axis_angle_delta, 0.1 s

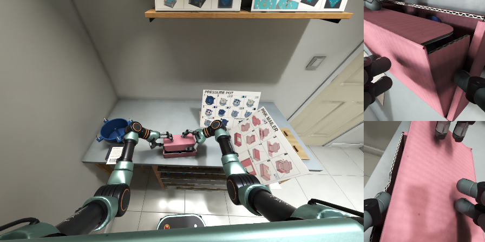R 546 -47 907, 2 78 -62, 96 17 25, 68, tips 0 -44 142, 12 41 144, -12 41 143. L 557 72 906, 11 -68 -73, -10 72 -69, 66, tips 0 41 143, 12 -43 145, -12 -43 145. Base. Head -3 48. Camera 126 -5 1581, 67 -3 -74, -5 -100 0

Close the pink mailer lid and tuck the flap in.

right position: 0.1 -0.2 -1.1; rotation: 0.05 0.75 -0.66 6.0; gripper: 5.4; thumb: 0.0 0.4 0.0; index: 0.0 0.0 0.0; middle: 0.0 0.0 0.0
left position: -0.4 0.0 -1.6; rotation: -0.56 0.83 -0.06 1.3; gripper: 9.6; thumb: 0.0 3.0 -0.2; index: 0.0 0.0 -0.1; middle: 0.0 0.0 0.0
base: 0.0 0.0 0.0
